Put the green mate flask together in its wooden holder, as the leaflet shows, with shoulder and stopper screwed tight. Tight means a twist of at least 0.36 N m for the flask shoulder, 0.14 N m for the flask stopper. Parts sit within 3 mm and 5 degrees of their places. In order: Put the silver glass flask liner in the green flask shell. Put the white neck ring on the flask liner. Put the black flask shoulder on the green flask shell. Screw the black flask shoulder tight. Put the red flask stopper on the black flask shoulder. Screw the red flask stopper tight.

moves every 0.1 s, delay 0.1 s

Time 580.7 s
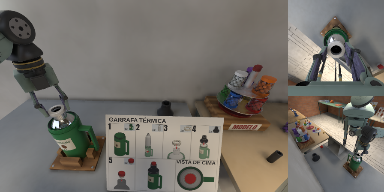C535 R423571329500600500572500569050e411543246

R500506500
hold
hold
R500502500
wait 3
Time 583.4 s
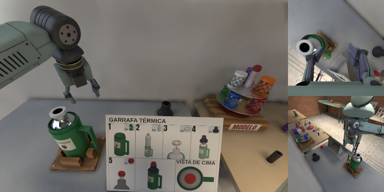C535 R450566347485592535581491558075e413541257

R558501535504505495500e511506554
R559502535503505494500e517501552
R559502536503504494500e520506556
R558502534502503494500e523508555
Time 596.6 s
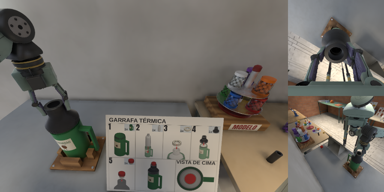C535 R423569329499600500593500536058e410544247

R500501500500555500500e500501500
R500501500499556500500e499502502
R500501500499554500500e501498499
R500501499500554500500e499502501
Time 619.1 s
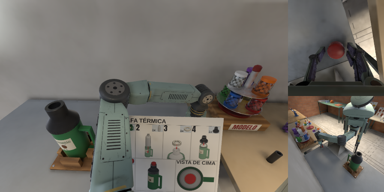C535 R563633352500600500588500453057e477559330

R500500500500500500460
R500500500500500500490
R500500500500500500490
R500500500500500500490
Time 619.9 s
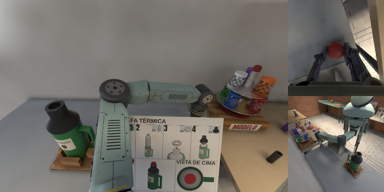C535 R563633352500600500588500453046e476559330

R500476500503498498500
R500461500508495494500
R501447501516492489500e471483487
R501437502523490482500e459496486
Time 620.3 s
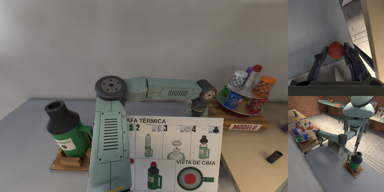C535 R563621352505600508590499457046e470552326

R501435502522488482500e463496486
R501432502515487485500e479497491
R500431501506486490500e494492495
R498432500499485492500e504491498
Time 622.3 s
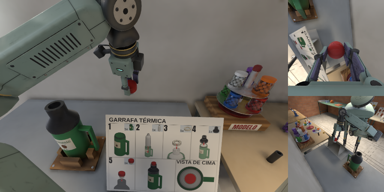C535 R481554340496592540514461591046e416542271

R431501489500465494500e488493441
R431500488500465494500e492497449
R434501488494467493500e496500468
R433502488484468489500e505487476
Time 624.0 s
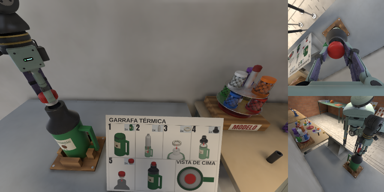C535 R423554329501600500424500565046e415536250

R500509503500501501500
R500511502
R500510501
R500509500
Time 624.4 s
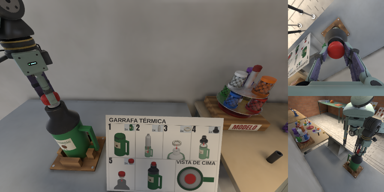C535 R423558330500600500425500566046e414538249

R500509500
R500507500
R500504500
R500502500
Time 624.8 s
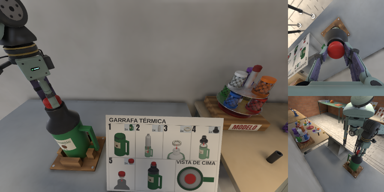C535 R423561330500600500425500566046e413539249

hold
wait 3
R501501500500511500500
R501502500500523500500
R500502500500538500500e496509505
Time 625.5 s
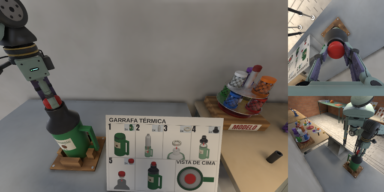C535 R423561330500600500435500576046e412540249

R500502500500549500500e498505504
R500502500500553500500e499503502
R501502500500556500500e499501501
R500502500500557500500e499501500
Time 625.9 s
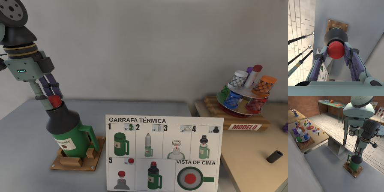C535 R423561330500600500500500600046e412542250

R500502500500557500500e500500500
R500502500500556500500e500501500
R500502500500556500500e500500500
R500502500500556500500e499501500
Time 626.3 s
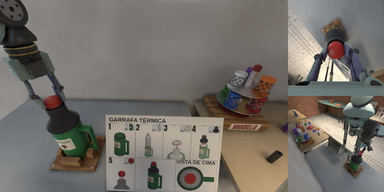C535 R423561330500600500571500570046e412541250

R500502500500555500500e499501500
R500502500500556500500e499502500
R500502500500555500500e500501500
R500501500500556500500e500501500
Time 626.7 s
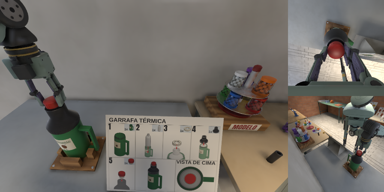C535 R423561330500600500600500500046e412542251

R500501500500556500500e500500500
R501501500500555500500e499500500
R501501500500555500500e500500500
R500501500500555500500e500500500
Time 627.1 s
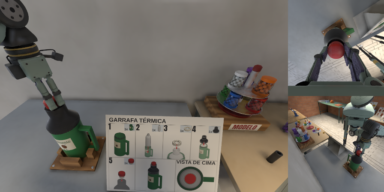C535 R423561330499600500571501430046e412542251

R500501500500555500500e500501500
R500501500500554500500e499501500
R500501500500556500500e499501500
R500501500500556500500e500500500
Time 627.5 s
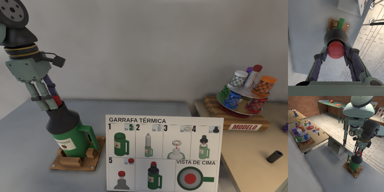C535 R423561330500600500501500400046e411542251

R500501500500555500500e500500500
R500501500500555500500e500500500
R500501500500554500500e500500500
R500501500500555500500e500500500
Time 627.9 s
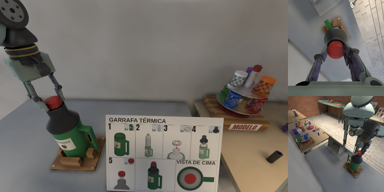C535 R423561330500600500431500428046e411542250

R500501500500553500500e500500500
R500501500500543500500e500500500
R500501500500530500500
R500501500500516500500e500500500
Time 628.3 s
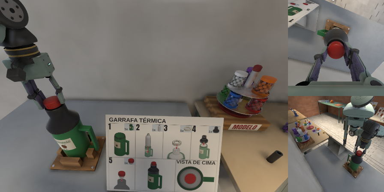C535 R423561330500600500402500482046e411542251

hold
hold
R500501500500500500500
R500501500500500500513
R500501500500498500500
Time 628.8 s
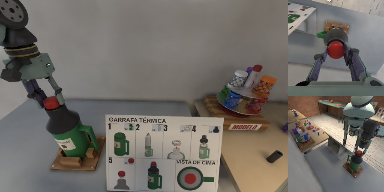C535 R423561330500600500401500487046e411542250

R500501500500494500500
R500500500500485500500
R500499500500475500500
R500499500500460500500
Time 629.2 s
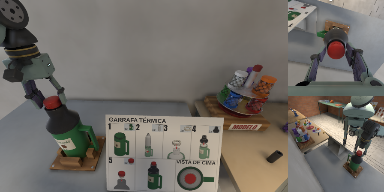C535 R423562330500600500404500473059e412540249

R501500500500449500500
R500500500500443500500e513477489
R500500500500442500500e508486493
R500499500500441500500e502497498
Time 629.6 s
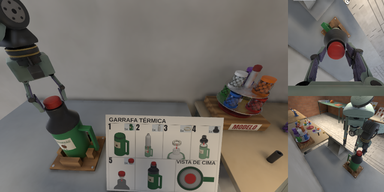C535 R423562330500600500446499416059e416533246

R500500500500442500500e500500499
R499500500500442500500e499501500
R500500500500442500500e501498498
R500501500501443500500e501499499
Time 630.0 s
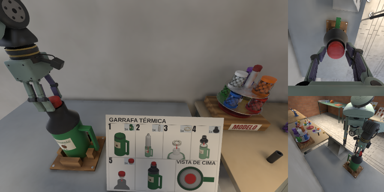C535 R423562330500600499525500403059e416533246

R500500500500441500500e499502500
R500500500500442500500e499501500
R500500500500442500500e500499500
R500500500500441501500e499502501
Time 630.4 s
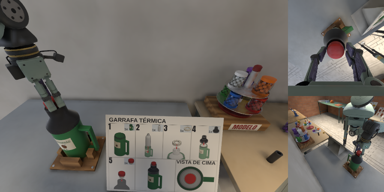C535 R423562330500600500588500453059e416533246

R500500500500442500500e500500500
R500500500500442500500e501499500
R500500500500442500500e501499499
R500500500500442500500e500500500
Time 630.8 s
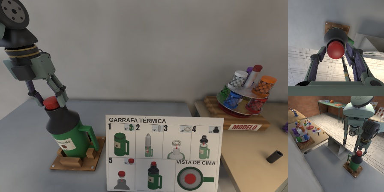C535 R423562330500600500594500534059e416533246

R500500500500444500500e499501500
R500500500500454500500
R500500500500468500500e500500500
R500500500500483500500
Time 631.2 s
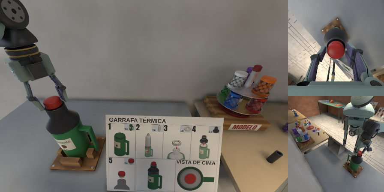C535 R423562330500600500549500587059e417532245

R500500500500494500500
hold
hold
R500500500500501500460
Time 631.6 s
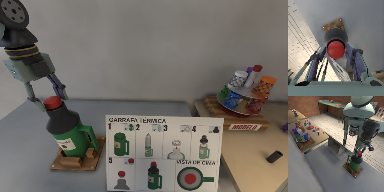C535 R423562330500600500540500591059e416533246

R500500500500500500460
R500500500500500500460
R500500500500500500460
R500500500500500500490
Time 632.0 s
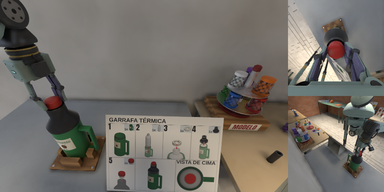C535 R423562330500600500541500591047e416533246

R500500500500500500490
R500500500500500500490
hold
R500500500500502500500
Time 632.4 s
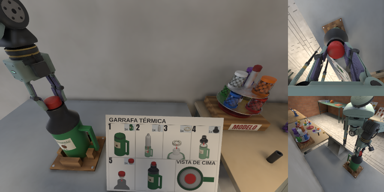C535 R423562330500600500541500591046e416533246

R500500500500511500500
R500500500500522500500
R500500500500537500500
R500500500500547500500
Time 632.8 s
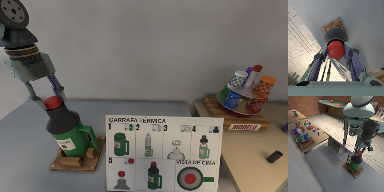C535 R423562330500600500559500581046e415536247

R500500500500553500500
R500500500500553500500
R501500500500555500500e495510506
R501500500500554500500e499502501
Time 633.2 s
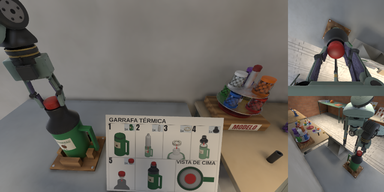C535 R423562330500600500598500520046e411543251

R501500500500554500500e501499499
R500500500500555500500e500500500
R500500500500553499500e500500500
R500500500500554499500e500500500
